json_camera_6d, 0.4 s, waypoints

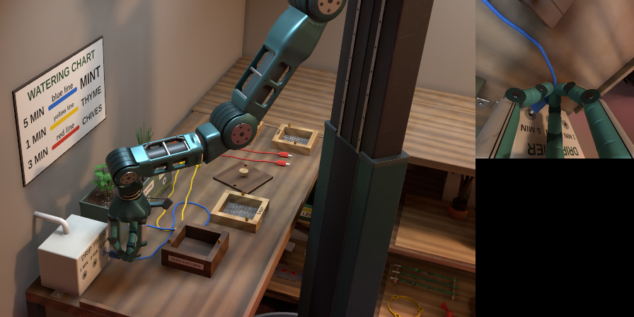R -256 225 1552, -8 97 23, -10 23 -97, 0, tips 0 -11 153, 7 4 153, -4 2 152. Base. Camera 1042, 6 -86 -50
{"arm": {"position": [-0.256, 0.225, 1.552], "rotation": [0.992, 0.097, -0.081, -0.101, 0.225, -0.969], "gripper": 0.000, "thumb": [0.000, -0.011, 0.153], "index": [0.007, 0.004, 0.153], "middle": [-0.004, 0.002, 0.152]}, "base": [0.000, 0.000, 0.000]}

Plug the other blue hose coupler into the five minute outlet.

{"arm": {"position": [-0.263, 0.223, 1.554], "rotation": [0.992, 0.100, -0.080, -0.101, 0.225, -0.969], "gripper": 0.024, "thumb": [0.000, 0.013, 0.139], "index": [-0.020, -0.011, 0.131], "middle": [0.022, -0.012, 0.131]}, "base": [0.000, 0.000, 0.000]}
